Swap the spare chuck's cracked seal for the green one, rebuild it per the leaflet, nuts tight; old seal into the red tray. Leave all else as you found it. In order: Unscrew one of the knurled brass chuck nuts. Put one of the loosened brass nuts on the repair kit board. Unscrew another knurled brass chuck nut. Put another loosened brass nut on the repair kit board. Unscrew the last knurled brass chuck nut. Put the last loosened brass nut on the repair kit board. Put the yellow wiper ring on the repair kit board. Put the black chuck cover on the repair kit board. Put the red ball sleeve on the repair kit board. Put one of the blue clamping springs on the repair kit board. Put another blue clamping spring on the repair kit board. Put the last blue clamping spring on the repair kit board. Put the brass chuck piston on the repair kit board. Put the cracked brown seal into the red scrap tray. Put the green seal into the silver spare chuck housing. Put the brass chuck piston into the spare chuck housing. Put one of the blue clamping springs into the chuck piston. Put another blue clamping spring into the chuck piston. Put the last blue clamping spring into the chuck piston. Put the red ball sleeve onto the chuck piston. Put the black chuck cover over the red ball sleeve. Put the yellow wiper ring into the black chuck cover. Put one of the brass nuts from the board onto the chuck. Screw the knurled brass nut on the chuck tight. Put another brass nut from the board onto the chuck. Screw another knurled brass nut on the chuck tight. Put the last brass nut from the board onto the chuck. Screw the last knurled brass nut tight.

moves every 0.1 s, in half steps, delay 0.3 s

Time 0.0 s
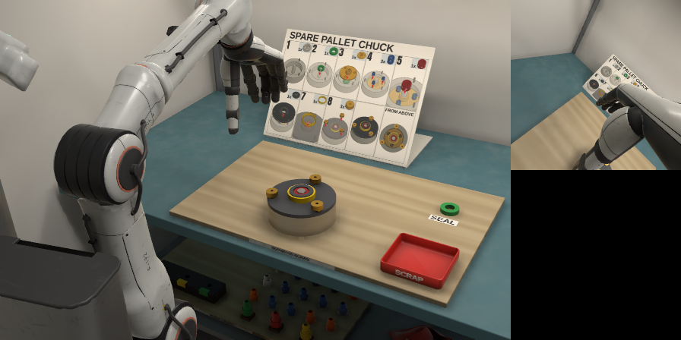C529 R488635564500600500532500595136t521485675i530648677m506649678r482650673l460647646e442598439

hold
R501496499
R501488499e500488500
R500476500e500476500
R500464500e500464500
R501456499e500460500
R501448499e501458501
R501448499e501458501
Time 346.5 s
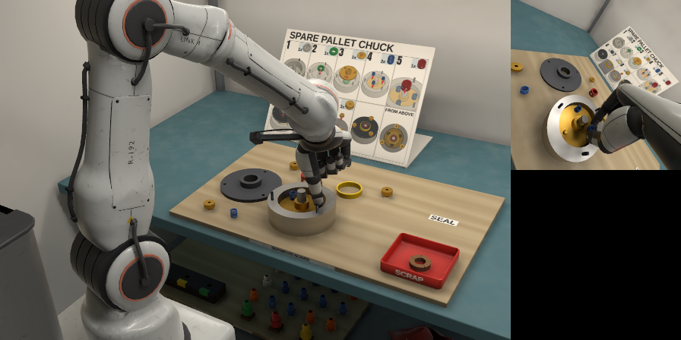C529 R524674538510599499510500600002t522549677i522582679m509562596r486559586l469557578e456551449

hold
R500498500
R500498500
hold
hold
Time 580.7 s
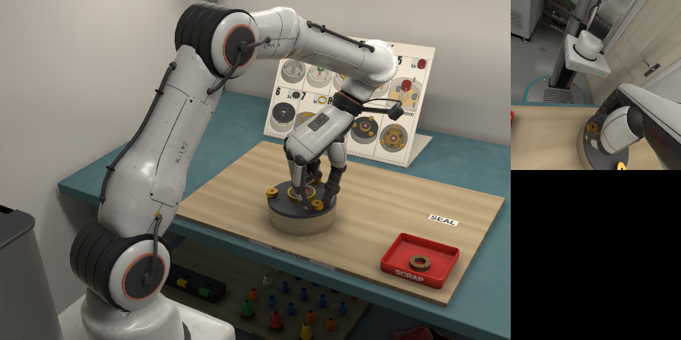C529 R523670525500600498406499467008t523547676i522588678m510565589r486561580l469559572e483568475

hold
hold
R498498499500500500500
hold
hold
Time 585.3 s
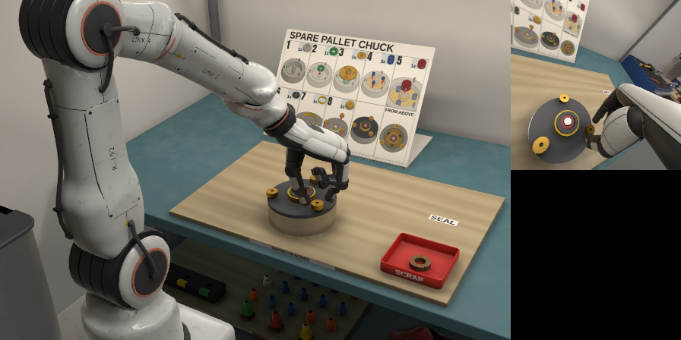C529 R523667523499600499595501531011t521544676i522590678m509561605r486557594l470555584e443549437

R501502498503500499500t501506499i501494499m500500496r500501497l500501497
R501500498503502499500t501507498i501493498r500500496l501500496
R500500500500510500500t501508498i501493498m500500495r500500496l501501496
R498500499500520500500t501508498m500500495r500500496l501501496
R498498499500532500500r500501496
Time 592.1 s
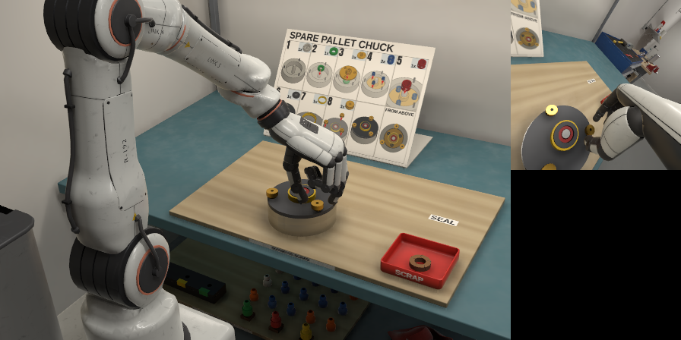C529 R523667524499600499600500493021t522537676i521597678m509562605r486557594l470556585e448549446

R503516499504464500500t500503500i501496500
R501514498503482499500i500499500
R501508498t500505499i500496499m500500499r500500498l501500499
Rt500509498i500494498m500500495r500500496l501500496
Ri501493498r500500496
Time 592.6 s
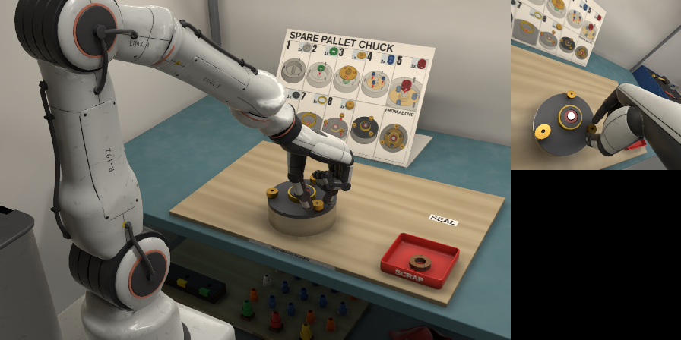C529 R523669524500600499589501545010t522544677i522589678m509562605r486557594l470556585e442549436

R501500498500508500500t501509498m500500495r500500496l501501496
R501500498500516500500m500500496r500500496l501501496
R500500500500528500500m500500496r500500496
R500498500501542498500m500500496r500501496l500501497
R500500500501556498500m500500496r500501496l500501497
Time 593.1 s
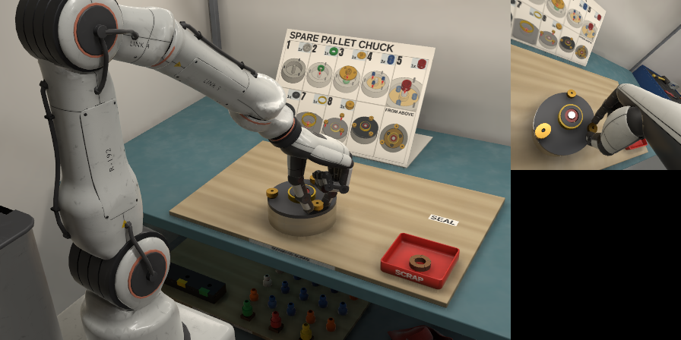C529 R523670523500600500591500542007t522546677i522587677m509562599r486557589l470556580e442549436

R500500500500566500500m500500496r499501496l500501497
R500500500497572501500m500500496r499501496l500501497
R500500500497574501500
R500500500497574501500m500501497r500502498l500501498
R500498500497574501500
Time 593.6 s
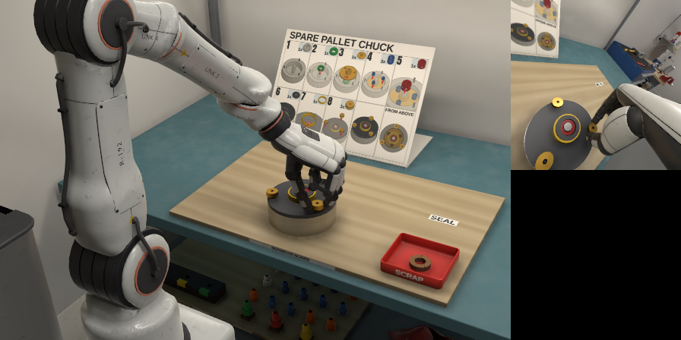C529 R523670523500600501600500495007t521546677i522587677m510562593r486557582l470558575e446549442

R499500502497572501500
R497500501499574502500m500501499r499502499
R497500501499576502500
R500500500499574502500
R500500500499574502500
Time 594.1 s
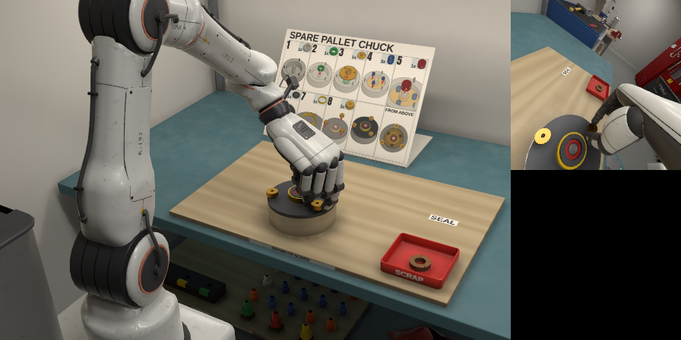C529 R522670524501600501573500432007t521546677i522587677m510563589r486559580l469559572e454553460

R499500502499574502500
R499500502501574503500
R498500499501572503500
R498498499501574503500
R499498502501574503500
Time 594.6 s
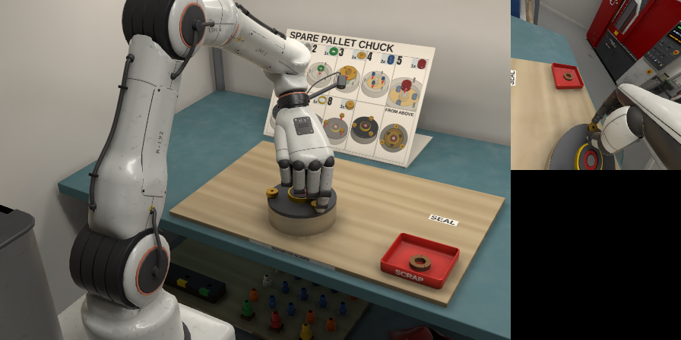C529 R522670524501600500511500401007t521548676i522589678m510564589r485561579l469559572e465560475

R500500500502574501500
R498500499502574501500
R498498499504572502500
R500498500504572502500
R500498500502570501500
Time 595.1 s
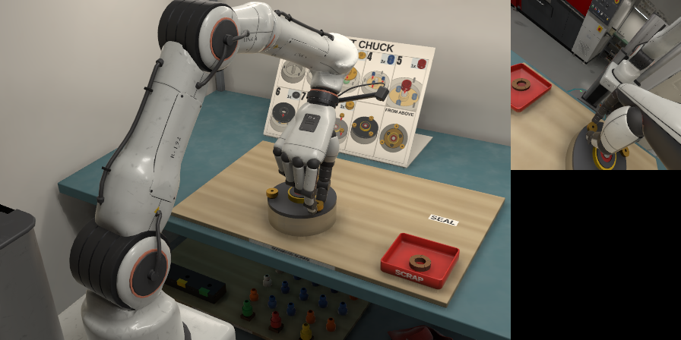C529 R522670524501600499444500417007t522548676i522589678m510564589r485561579l469559572e476567480

R498498499502568501500
R498498499504558500500
R499498497504548500500
R499498497504532502500
R500496496504518502500
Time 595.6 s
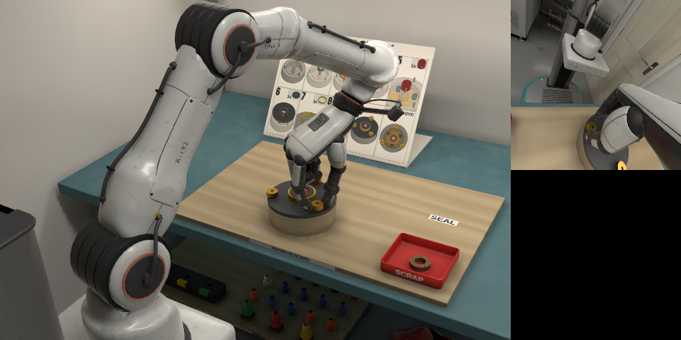C529 R523670525500600499405500469008t522547676i522588678m510564589r485561579l469559572e483568476

R500496496503508499500
R500498496t503507498
Rt503508498i500493498
hold
R499498497500500500500t502506499i501495499
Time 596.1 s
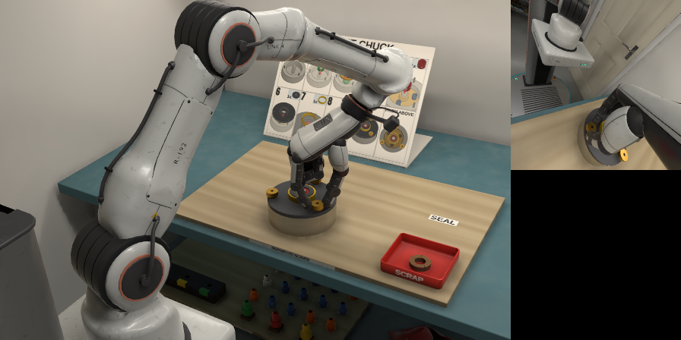C529 R523670525499600500400499492007t521547676i522588677m510564589r485561579l469559572e483566471

Rt501502500i501498500
Rt500499500i500501500
Rt500499500i500501500
R499498497t500498500i500502500
Rt500498500i500502500
Rt501493500i500506500m500499502r500499502l500499502
Rt500492500i499506500m500500503r501496504
Rt500493500m499498512r500498508l501497507
Rt500497500m499499512r500499506l501499504
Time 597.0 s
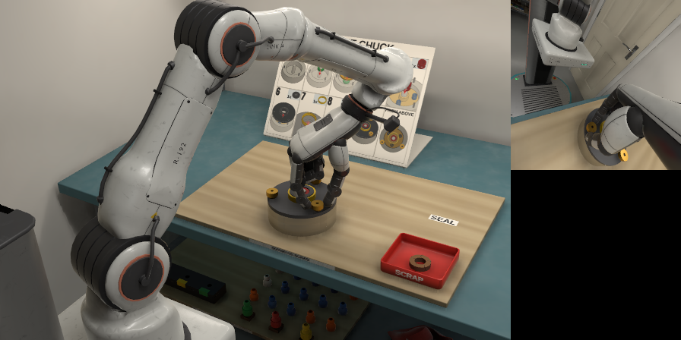C529 R523670525499600500400499492011t521545677i522590678m510564589r485561579l469559572e483566471

R498496499500498500500r500500504l501498507
R496488500501490498500m500499504r500500503l501499506
R496482500501476498500m500500503r500500503
R496482498498454499500m500500503r500500503
R498490499498434499500r500500503l500500501
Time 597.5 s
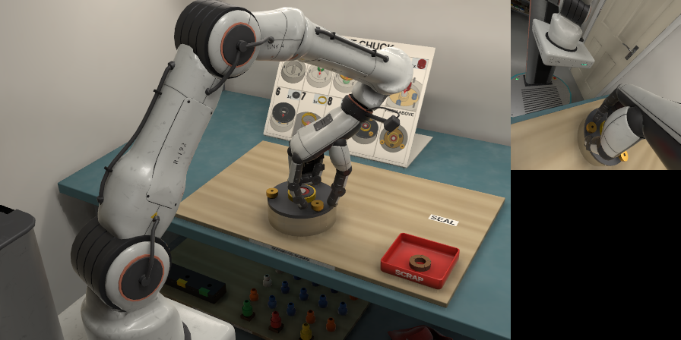C529 R523670525499600500400499491021t521537677i521597678m509562601r486558587l469557579e483566471

R498496499498414499500r500500503
R496498498497402501500
R496498498497398501500
R498498499496396498500
R499498497497394496500
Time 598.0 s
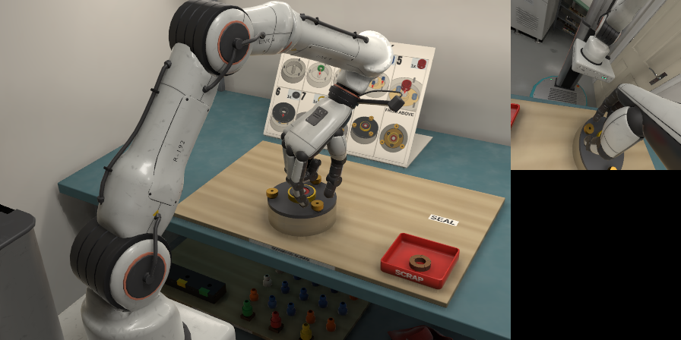C529 R522667525500600502417501444021t521537677i521597678m509561605r486557592l469556584e480567476

R497500496496394498500
R500498496496394498500
R500498496498394499500
R499496497499396497500
R499496497501396498500
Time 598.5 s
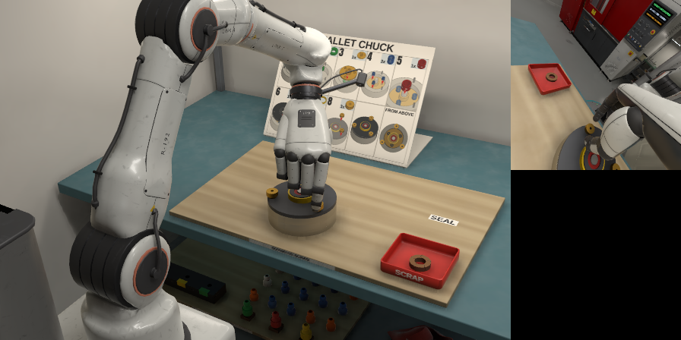C529 R522667524499600501500501400021t521537677i521597678m509561605r486557593l469556584e467562476

R502498496501396498500t500499500
R502498496501396498500
R499496497501400498500
R499496497503406499500t500502500i500499500
R499498497503414499500t500508500i500493500
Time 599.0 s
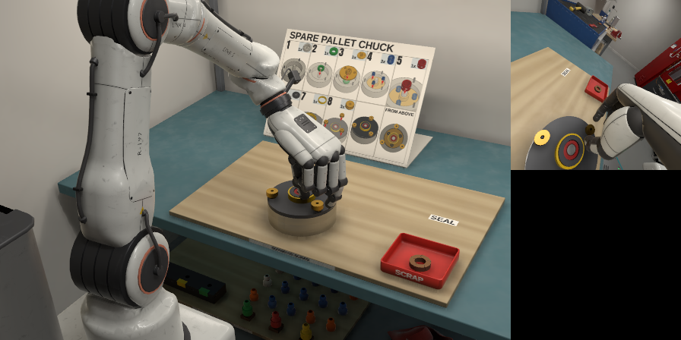C529 R523667524499600500584501445021t521537677i521597678m509561605r486557593l469556584e453552457

R499498497503422499500i500492500
R501506498504442497500t500504499i500496499m500501500r500500499l501500499
R504514497504460497500t501500500i500499500m500501501r500500501l501500500
R501516498503480499500t500503500i500496500
R501510498t500502500i500497500r500500501
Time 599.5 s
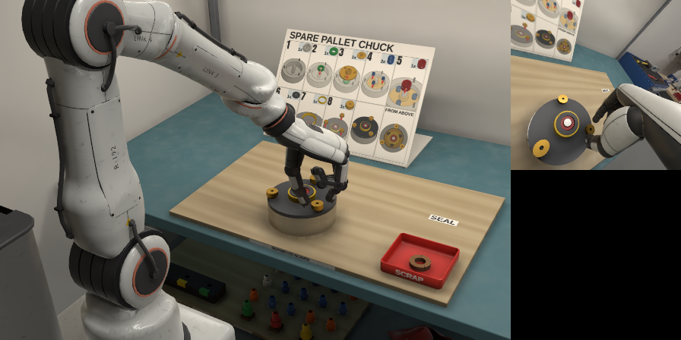C529 R523667524499600498596501528013t521542677i522592678m509561605r486557593l469556584e443549437

R499504497502500501500t500499500i500495500
Rt500503499i500498499m500500499r500500499
R500500500502506501500t501507498i501495498m500500496r500500496l500500497
R500500500500514500500t501508498i501494498m500499495l501500496
R500498500500526500500i501494498m500500495r500500496
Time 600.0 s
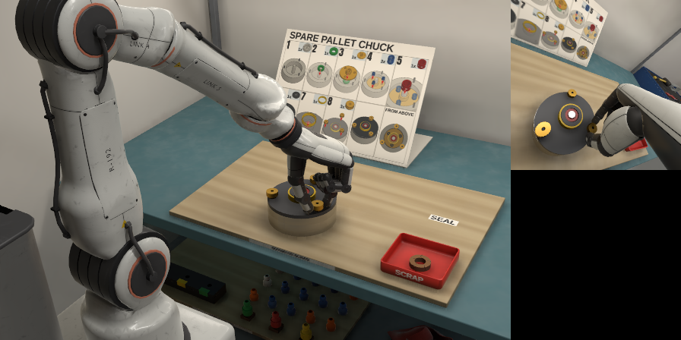C529 R523670523500600499589500546010t521544677i522588678m509562605r486557594l470556584e442549436

R500498500501538498500m500500495r500500496l501501496
R498498499501552498500t501507499m500500496r500500496
R498498499500564500500m500500496r500500496l500501497
R499498502497570501500m500500496r499501496l500501497
R499498502497574501500
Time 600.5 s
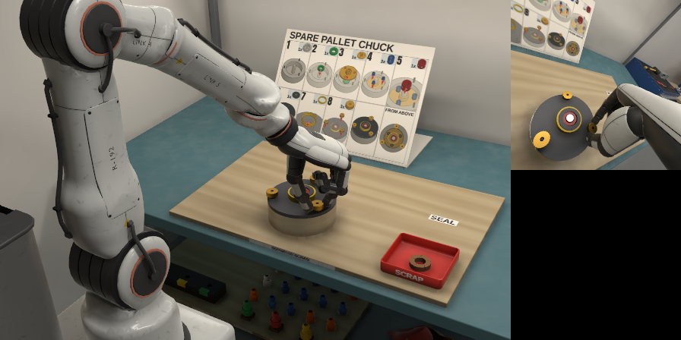C529 R523670523500600500596500528008t521545676i522586677m509562599r486557589l470556580e444549438

R499500502498574499500t502508498i500494499m500500496r500501496l500501497
R499500502498574499500t503508498m500500496l500501497
R499498502497574501500m500501496r500501497
R499500502498574504500t503508498i501492498r499502498l500501498
R499500502499572502500
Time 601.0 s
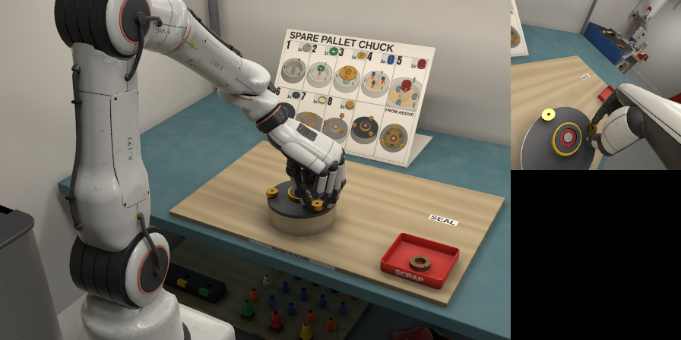C529 R523670523501600501593500463008t520545676i522587677m510563593r486558583l469558575e451550452

R500500500499574502500
R497500501499576502500r500502499
R499500502501574503500
R499500502501574503500
R499500502501574503500
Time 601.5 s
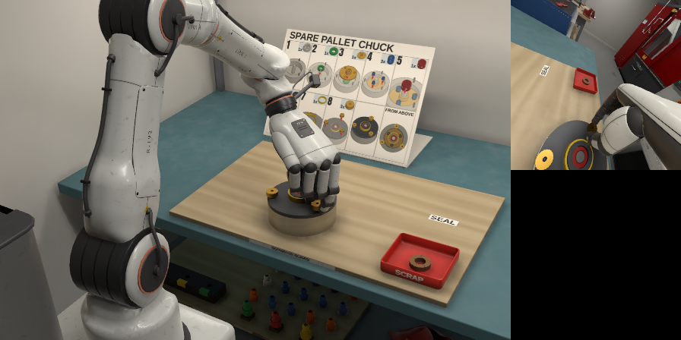C529 R522670524501600500548500412008t521546676i522587678m510564590r486560580l469559572e460557469

R499500502501572503500
R499500502502572501500
R499500502502574501500
R500498500502574501500
R500498500504574502500
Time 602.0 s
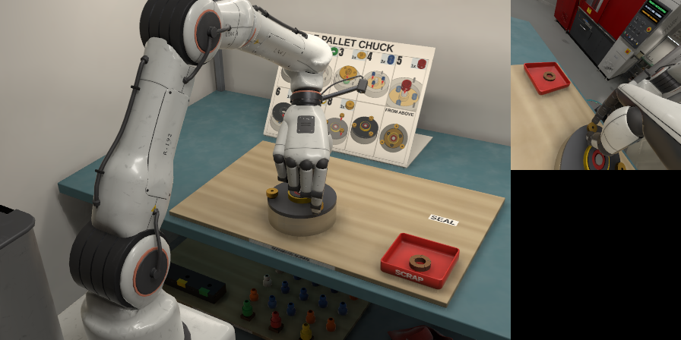C529 R522670524501600500480500402007t522547676i522588678m510564590r486561579l469559572e471564479

R500500500504572502500
R500498500504572502500
R500498500504570502500
R500498500502562501500
R500498500503548499500
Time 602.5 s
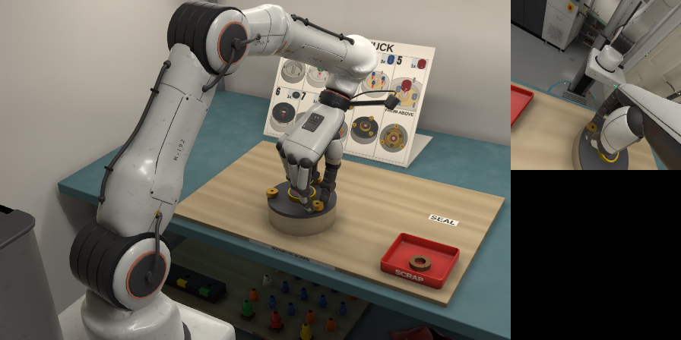C529 R522670524501600499421500439007t523547676i522587678m510564590r486561579l469559572e480568478

R501498498504536500500
R502498496505522503500t498507499
R501498498504510502500
hold
hold
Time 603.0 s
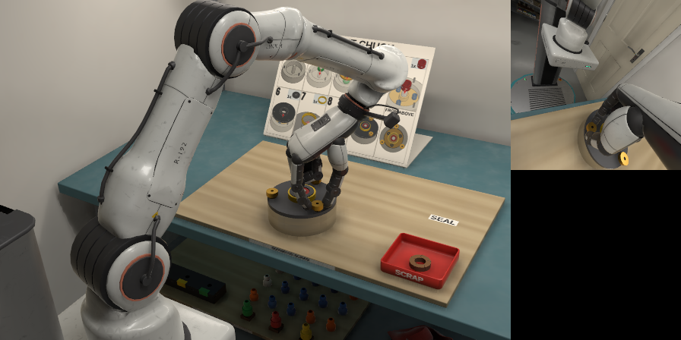C529 R523670525500600499401500487008t523546676i522587678m510564589r486561579l469559572e483567472

Rt500506498i501493498
Rt500502499i500497499
R499498497t500499500i500501500
R499498497500500500500t500499500i500501500
Rt500498500i500501500
R498498499t500497500i500502500
Rt500495500i500504500m500500501r500500501l500500501
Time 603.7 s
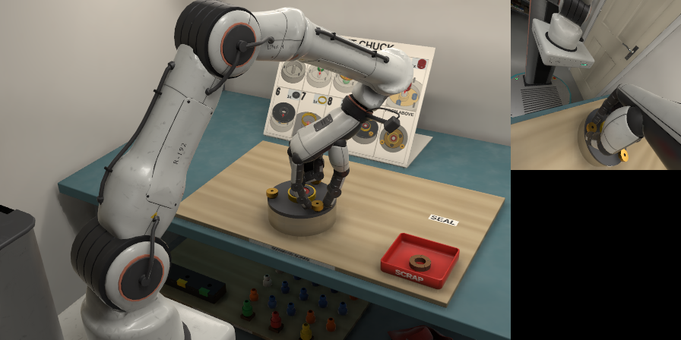C529 R523670524499600500400499492010t522545677i522589678m510564589r486561579l469559572e483566471

Rt500492500i500508500m500499507r500499502l500499502
Ri500505500m500499506r500497509l501497507
Rm499499510r500498506l502496507
Rm499499507r500498509l501498507
R496492500499492497500m499500507r500499507l501499505
R496482500499478497500i499500500r500498504l500501504
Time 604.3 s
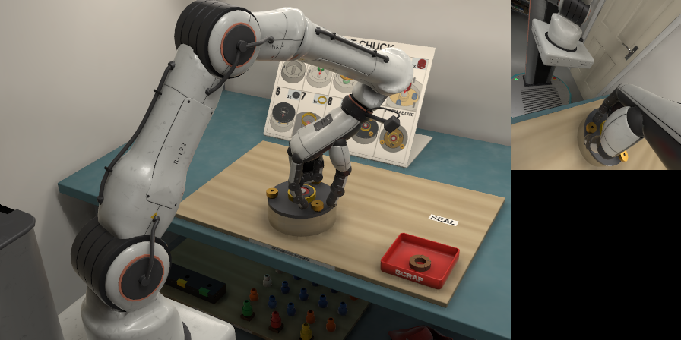C529 R523670525499600500400499492021t522537677i522596678m510562595r486559583l469558575e483566471

R496480500500458500500m500500503r500500503l501500503
R498488499500440500500m500500502l500500502
R498496499498420499500m500500502
R498498499498404499500
R496498498498398499500
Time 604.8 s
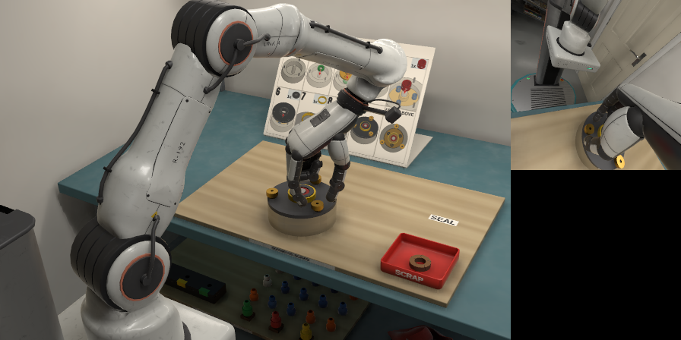C529 R522667525500600501403500474022t522536677i522597678m509562604r486557593l470556584e482566473

R497498496496398498500
R499498497496398498500
R499498497496396498500
R499498497496398498500
R500498496498398499500
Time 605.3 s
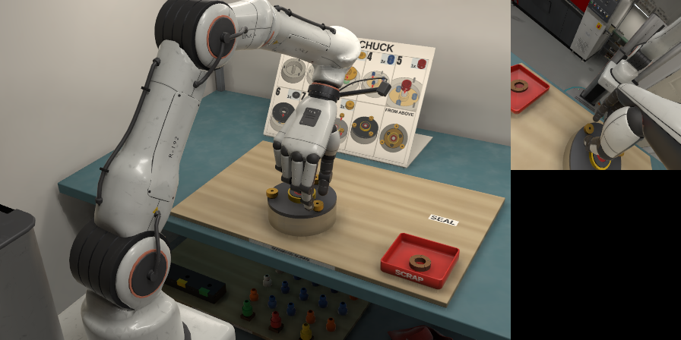C529 R522667524500600502457501410022t522536677i521597678m509561605r486557594l469555585e474565478

R500498496498398499500
R500496496499398497500
R501496498501398498500t499500500
R499498497501396498500
R500498496501398498500
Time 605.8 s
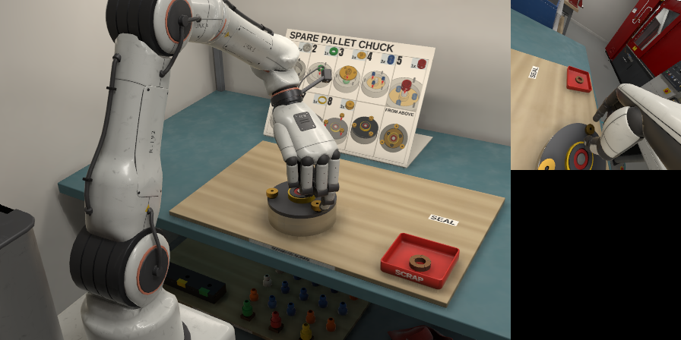C529 R522667524499600500551501414021t522536677i521597678m509561605r486557594l469555585e459556468

R500498496503402499500t500501500i500498500
R501496498503410499500t500506500i500492500
R501496498503422499500t500507500
R501504498504440497500t500505499i500494498m500501499r500500499l501500499
R501514498504460497500t500501500i500496500m500501500r499500500l501500500
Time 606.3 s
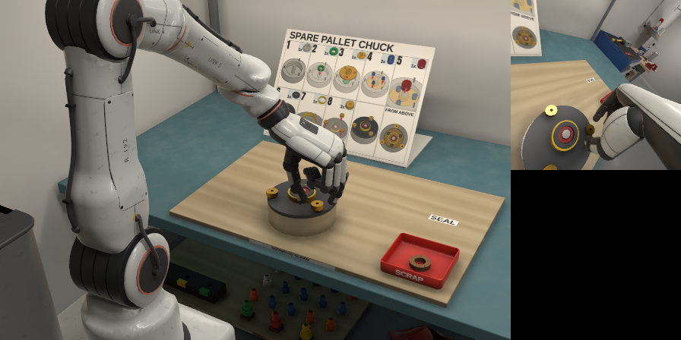C529 R523667523499600499600501492021t521537677i521597678m509561605r486557594l469555585e447549444

R499516497503478499500t500503500i500496500
R501510498t500502501i501498501m499500501
R501504498t500504500i500499500m500500501
Rt500503499i500495499m500499500
R498500499502506501500t501508497i501490497m500500496r500500496l500501497
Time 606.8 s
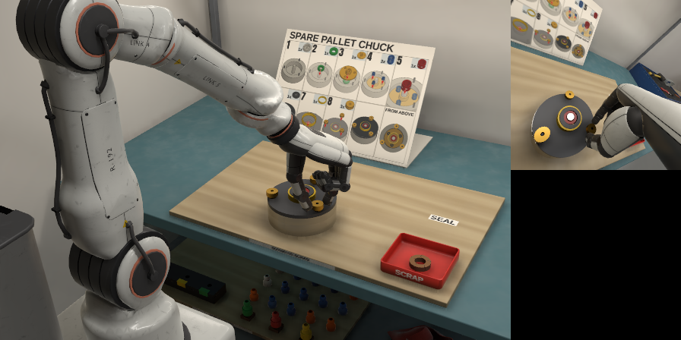C529 R523669524500600499591500541011t521543676i522588678m509562605r486557594l470555585e443549437

R500500500500514500500t501513496i502485495m500499495l501500496
R500500500500524500500t502513496i503485495m500500495r500500496l501501496
R498500499500536500500t502514496m500500495r500500496l501501496
R498498499500548500500i502486496m500500496r500501496
R498498499500556500500m500500496r500501496l501501497
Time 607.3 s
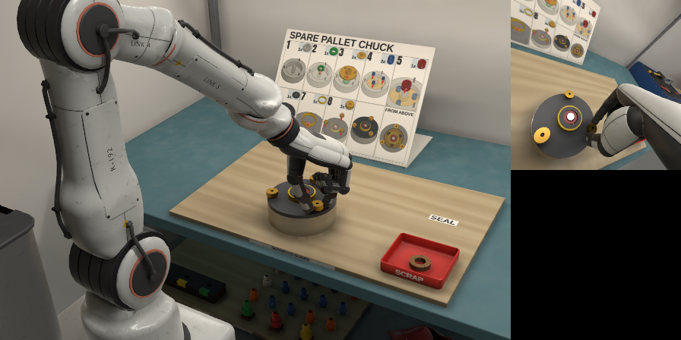C529 R523670523500600500593500536008t521545676i522586678m509562602r485557591l470556582e443549437

R497500501498558499500m500500496r500501496l500501497
R497500501497560501500
R499498502499560502500m500500496r500501496l500501497
R499498502499558502500t503513496m500500496r500501496l500501497
R499498502497558501500
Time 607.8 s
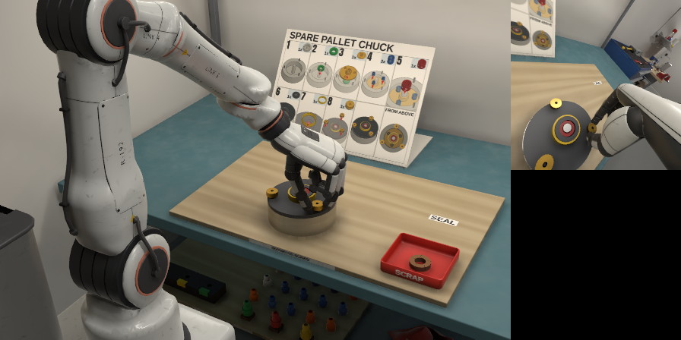C529 R523670523501600501600500493007t520545676i522586678m509562596r486558585l470558577e447549444

R499498502497560501500m500501497r500502498l500501498
R499498502499560502500
R499498502500558500500
R499498502500558500500
R498498504501560503500
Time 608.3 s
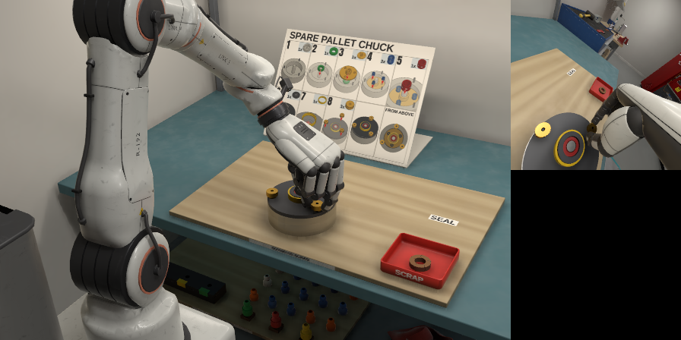C529 R522670523501600500580500441007t521545676i522586678m509563590r486559580l469559573e454552459

R498498504501560503500
R499498502499560502500
R501498503501558503500
R501498503502558501500
R501498503502560501500
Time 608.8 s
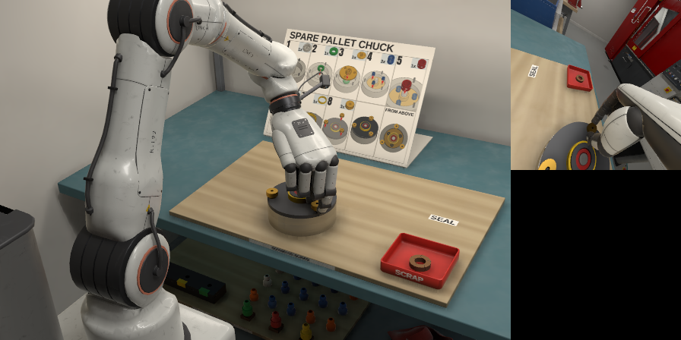C529 R522670524501600500536500407007t521546675i522586678m509563589r486560580l469560572e462558472

R501498503502560501500
R501498503502558501500t503512497m500501500r499501499
R501498503502558501500
R501498503502560501500
R502498501502560501500
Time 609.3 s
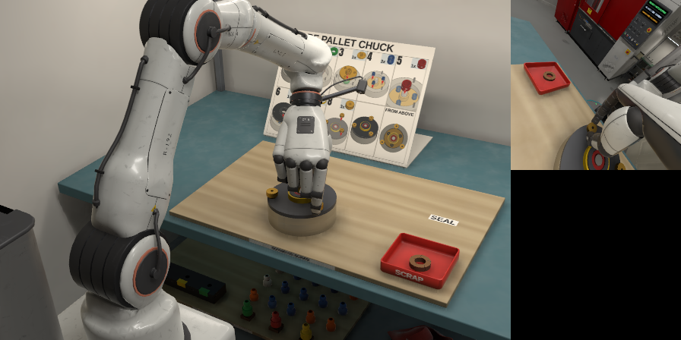C529 R522670524501600499481500402007t521546675i522587678m509563589r486560580l469560572e471564479

R502498501502560501500
R502498501504560500500
R503498499504558500500
R503498499504558500500
R503498499503556499500
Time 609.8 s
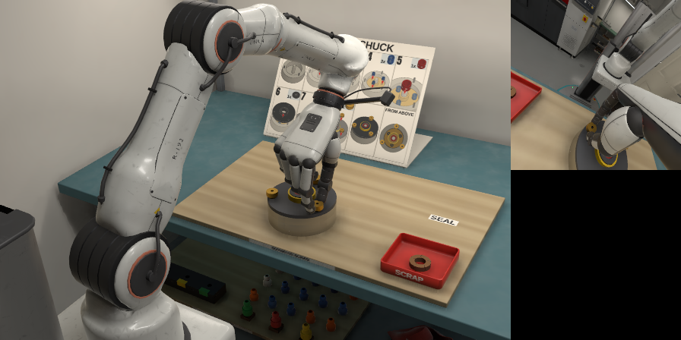C529 R522670524500600498432499427007t520546676i522586678m509564589r485561579l468560572e479568480

R502498496503550499500t506512497
R502498496503538499500
R503498495504526500500
R503498495502518501500
R503498495502514501500t509512497
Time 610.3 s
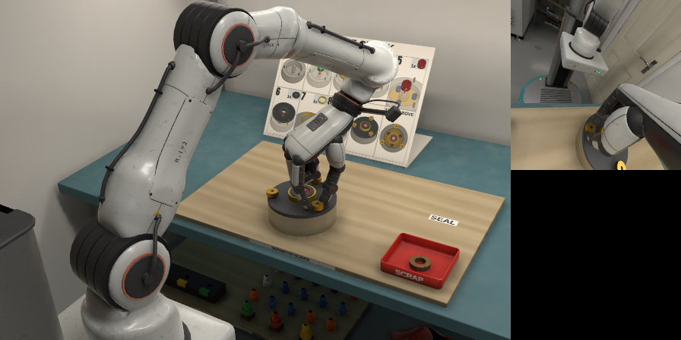C529 R522670525500600499405500470006t518547675i523585678m509564589r485561579l468560572e483567475

R504498493502514501500
R505496491502512501500
R505498491502508501500
hold
R502496492501502498500
